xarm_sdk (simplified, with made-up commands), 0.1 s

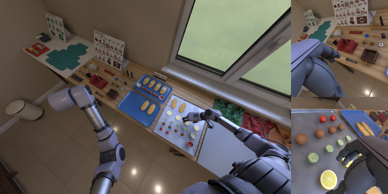R 259 -472 54, 0 0 -100, 56 83 0, 67, tips 15 6 125, 24 87 125, 5 87 125, -11 40 66, -27 37 59. L 608 165 390, 0 0 -100, -100 0 0, 96, tips 15 12 123, 26 -105 124, 5 -106 125, -16 -106 122, -40 -102 103. Base. Camera 219 -28 913, 44 -20 -88, -42 -91 0
right.set_servo_cartesian([259.4, -471.9, 53.8, -179.8, 0.1, 146.0])
right.set_gripper_position(590)
right.move_thumb(14.9, 5.7, 124.6)
right.move_index(24.2, 87.5, 125.4)
right.move_middle(5.0, 87.3, 125.4)
right.move_ring(-11.3, 39.8, 65.8)
right.move_little(-27.0, 37.5, 59.2)
left.set_servo_cartesian([608.0, 165.1, 390.3, -180.0, 0.0, -90.0])
left.set_gripper_position(850)
left.move_thumb(15.0, 12.0, 123.1)
left.move_index(25.9, -105.4, 124.4)
left.move_middle(5.0, -106.2, 125.3)
left.move_ring(-16.1, -106.3, 121.7)
left.move_little(-39.7, -102.0, 103.2)
base.move(0.0, 0.0, 0.0)

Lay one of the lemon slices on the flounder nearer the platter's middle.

right.set_servo_cartesian([258.9, -470.6, 38.8, -179.8, 0.1, 145.9])
right.set_gripper_position(515)
right.move_thumb(14.9, 9.7, 124.6)
right.move_index(24.2, 82.7, 125.4)
right.move_middle(5.0, 82.6, 125.3)
right.move_ring(-11.5, 39.9, 65.3)
right.move_little(-27.2, 37.5, 58.6)
left.set_servo_cartesian([608.0, 165.5, 390.3, -180.0, 0.0, -90.0])
